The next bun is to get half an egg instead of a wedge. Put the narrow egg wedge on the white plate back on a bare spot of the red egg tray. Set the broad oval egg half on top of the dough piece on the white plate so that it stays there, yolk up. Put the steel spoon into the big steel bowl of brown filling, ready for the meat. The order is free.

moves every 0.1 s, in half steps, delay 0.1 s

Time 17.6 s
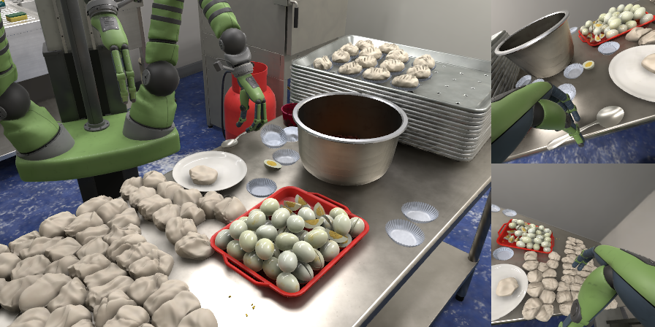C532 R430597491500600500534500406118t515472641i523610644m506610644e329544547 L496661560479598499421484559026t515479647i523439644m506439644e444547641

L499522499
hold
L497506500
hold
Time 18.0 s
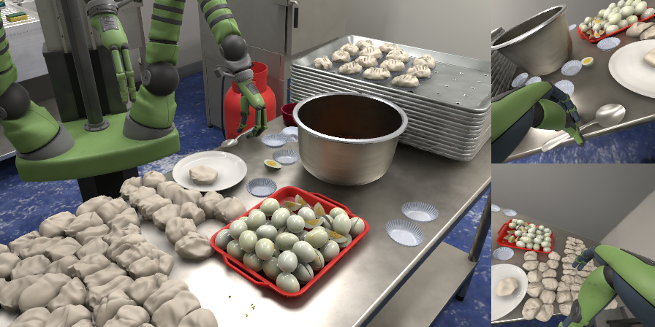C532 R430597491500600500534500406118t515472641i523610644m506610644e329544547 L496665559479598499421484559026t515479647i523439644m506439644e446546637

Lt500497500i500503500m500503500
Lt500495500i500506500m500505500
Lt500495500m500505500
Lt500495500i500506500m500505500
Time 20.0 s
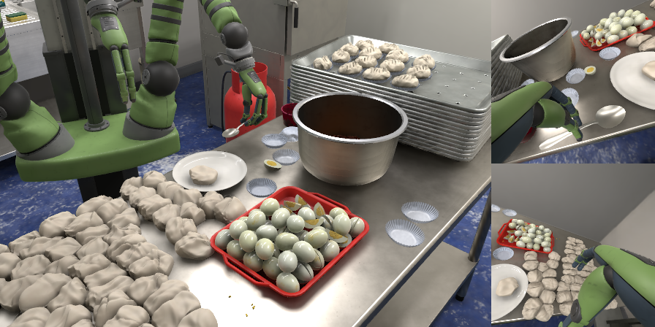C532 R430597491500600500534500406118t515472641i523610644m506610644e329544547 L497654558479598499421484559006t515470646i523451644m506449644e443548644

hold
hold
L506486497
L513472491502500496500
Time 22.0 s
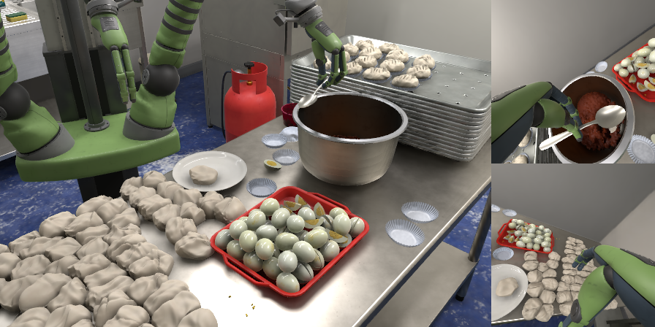C532 R430597491500600500534500406118t515472641i523610644m506610644e329544547 L551612524506599513422496563006t515470646i523451644m506449644e467550608

L571564465503502489500
L549582482
L527594497
L514600506
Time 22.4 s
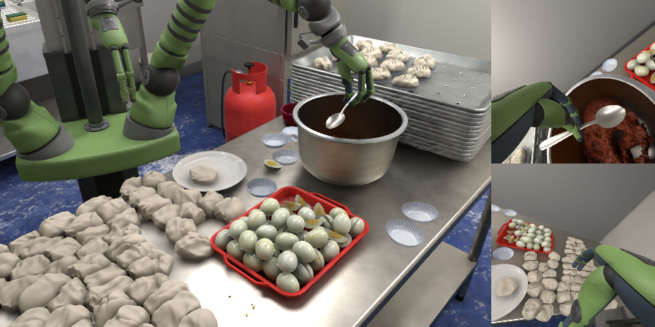C532 R430597491500600500534500406118t515472641i523610644m506610644e329544547 L566625516512598516423499564006t515470646i523451644m506449644e477556594

L507598510
L504590513
L504572510
L504554510
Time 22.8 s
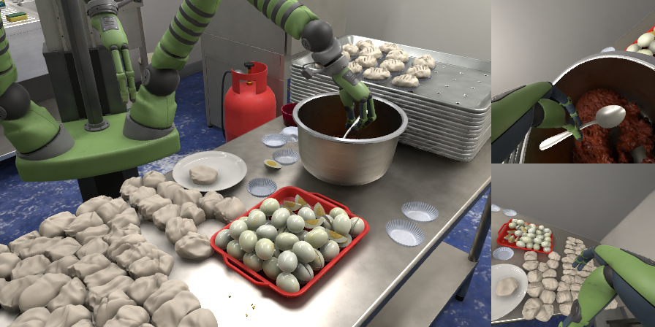C532 R430597491500600500534500406118t515472641i523610644m506610644e329544547 L568643518513598516423499564006t515470646i523451644m506449644e479558592

L502536509
L502526509
L502520509
L502518509
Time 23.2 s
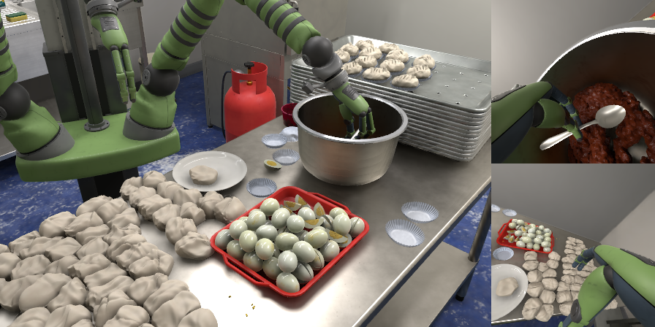C532 R430597491500600500534500406118t515472641i523610644m506610644e329544547 L569651519513598516423500564006t515470646i523451644m506449644e481559590

L503512506
hold
hold
hold
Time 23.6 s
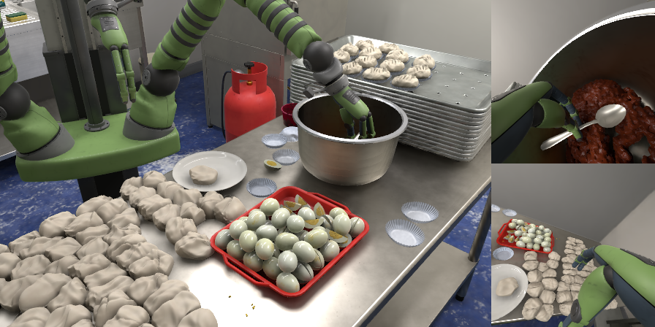C532 R430597491500600500534500406118t515472641i523610644m506610644e329544547 L570653520513598516423500564006t515470646i523451644m506449644e481560590

hold
hold
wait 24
Lt500489500m500505497
hold
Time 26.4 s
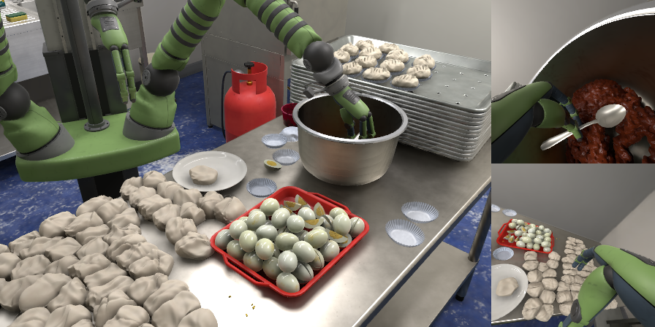C532 R430597491500600500534500406118t515472641i523610644m506610644e329544547 L570653520513598516423500564006t515470646i523451644m506449644e481560590

hold
hold
hold
hold
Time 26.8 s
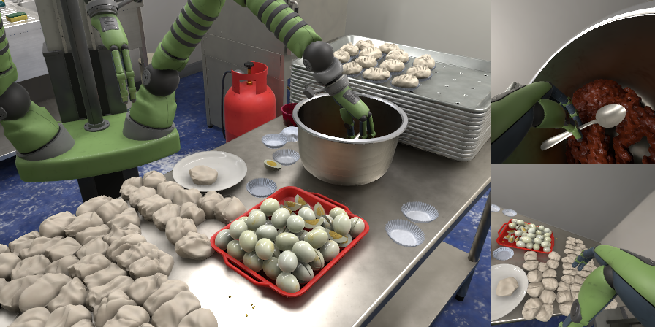C532 R430597491500600500534500406118t515472641i523610644m506610644e329544547 L570653520513598516423500564006t514471647i523451644m506449643e481560590

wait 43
R504504499499494501500 Lt500494500i499503499m500502499
R511510498497488503500 L499496501t501500500i500501500m500501500
R521518494495478507500 L499484501t500501500i500499500m500499500
R529524493494470508500 L499470501t500501500i500498500m500498500
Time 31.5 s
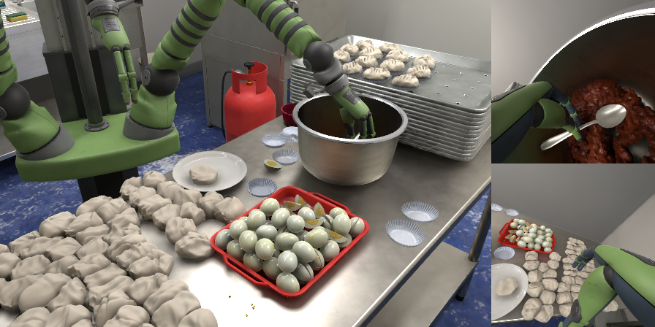C532 R431598490499600499537500407118t515472641i523610644m506610644e330544546 L570653520513598516423500564007t515472647i523451644m506449644e481560590

R534530490494464511500 L497454503t499502500i500497499m500497499
R536530489493462510500 L496440501t500503501i500497500m500497500
R539532489493462510500 L496422501t500508500i500489500m500492500
R537530490493462510500 L497408500m500492500
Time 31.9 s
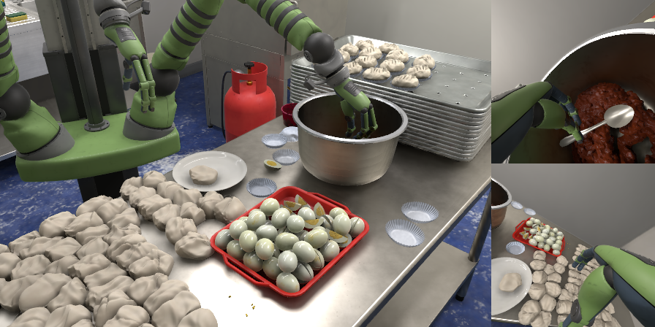C532 R437603488493600495556500417118t515472641i523610644m506610644e334546543 L570646520513598516423500564013t514474647i523448644m506446643e480559592

R537532490494462511500 L494392503m500494500
R537530490494460511500 L487386507503502500500t500501500
R537532490493460510500 L468388519504508499500
R536532489493462510500 L448400532508514500500
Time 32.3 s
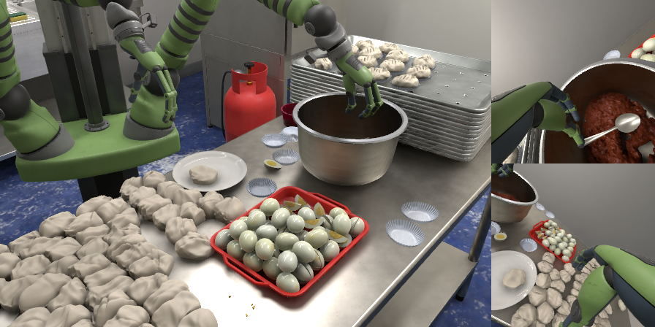C532 R445610485487598487577502436118t515472641i523610644m506610644e341549538 L569625521513598517424499565028t514480647i523438644m506438643e476555597

R536532489493462510500 L429422550511518500500
R537532490493462510500 L414442558514522501500
R536532489493462510500 L404458564514526501500
R536532491493462510500 L400464565514526501500
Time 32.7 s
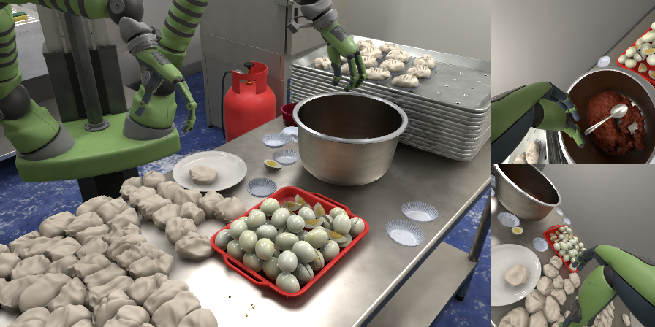C532 R451616483485597480589504455118t515472641i523610644m506610644e346552534 L558612528515597521431495572028t515480647i523438644m506438643e469550607

R534532490494462511500 L400470568517528501500
R536532489494462511500 L400476568517528501500
R536532489492462512500 L402492568520530501500
R536532489491462511500 L408508566520532501500
